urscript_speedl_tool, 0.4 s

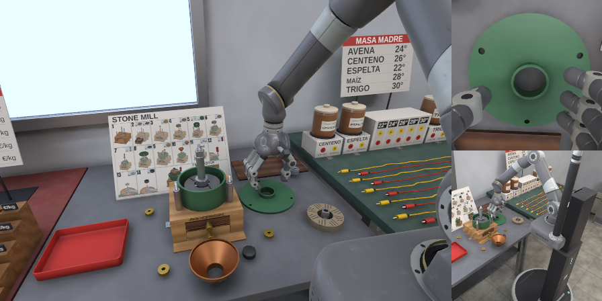R 132 459 712, -2 100 0, -98 -2 -21, 81, tips 0 -54 176, 30 50 178, 0 50 178, -30 50 178. Base. Camera 533, -1 44 90, 100 3 0

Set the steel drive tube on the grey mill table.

speedl(in_tool([0.000, 0.000, -0.002, 0.00, 0.00, 0.00]), a=5)
rq_move(102)
set_thumb([0.000, -0.022, 0.008])
set_index([0.000, 0.039, 0.002])
set_middle([0.000, 0.023, 0.004])
set_ring([0.000, 0.042, 0.002])
set_base([0.000, 0.000, 0.000])
